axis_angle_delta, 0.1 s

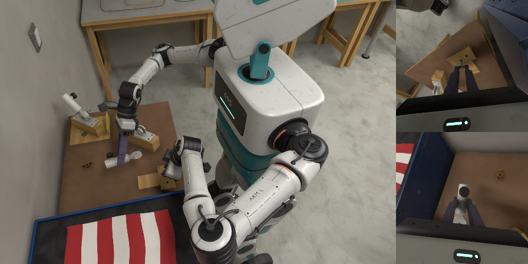R 497 -140 101, 37 42 -83, 8 -90 -42, 31. L 347 -41 90, 22 -41 -89, 57 79 -22, 18. Base. Camera 446 542 944, -24 -63 -74, -94 35 0

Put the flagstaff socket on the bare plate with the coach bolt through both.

right position: -0.2 -3.4 2.6; rotation: 0.87 -0.41 0.28 9.6; gripper: 0.0
left position: 0.2 -0.7 0.5; rotation: -0.25 0.88 0.40 10.2; gripper: 0.0
base: 0.0 0.0 0.0
